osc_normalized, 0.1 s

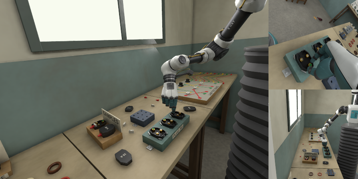R 308 -304 65, 0 0 -100, 50 86 0, 5, tips 15 33 124, 16 60 126, 7 45 63, -11 42 56, -22 41 51. Base. Camera 639 215 375, -25 -92 -30, -95 28 -9

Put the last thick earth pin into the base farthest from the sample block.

[0.000, 0.003, 0.052, 0.000, 0.000, 0.000, 0.80, 0.000, 0.000, 0.000, -0.001, 0.011, 0.000, 0.000, 0.000, 0.007, 0.000, 0.000, 0.000, 0.000, 0.000, 0.000, 0.000, 0.000, 0.000]
